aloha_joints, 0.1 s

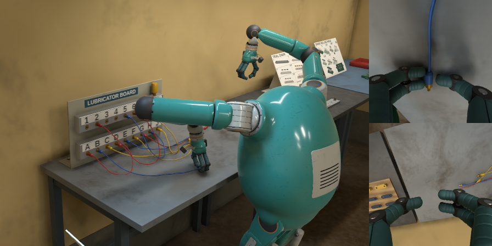R joints 105 77 -63 98 108 -106 -41, 452 -278 302, 5 0 -100, 1 100 0, 24, tips 0 -21 129, 12 20 130, -12 20 130. L joints 85 71 -92 136 82 -64 -112, 272 173 0, -13 -11 -98, 96 -26 -10, 16, tips 0 17 128, 12 -16 130, -12 -16 130. Torso joints 473. Base. Camera -936 1337 861, 70 -61 -36, -64 -76 5
[1.476, 1.232, -1.610, 2.380, 1.440, -1.115, -1.949, 0.12, 0.000, 0.017, 0.128, 0.012, -0.016, 0.130, -0.012, -0.016, 0.130, 1.824, 1.345, -1.105, 1.716, 1.881, -1.843, -0.711, 0.19, 0.000, -0.021, 0.129, 0.012, 0.020, 0.130, -0.012, 0.020, 0.130, 0.473, 0.000, 0.000, 0.000]

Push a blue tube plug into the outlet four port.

[1.470, 1.226, -1.615, 2.376, 1.440, -1.114, -1.949, 0.09, 0.000, 0.017, 0.130, 0.012, -0.012, 0.130, -0.012, -0.011, 0.130, 1.827, 1.346, -1.104, 1.716, 1.881, -1.844, -0.709, 0.19, 0.000, -0.021, 0.129, 0.012, 0.020, 0.130, -0.012, 0.020, 0.130, 0.472, 0.000, 0.000, 0.000]
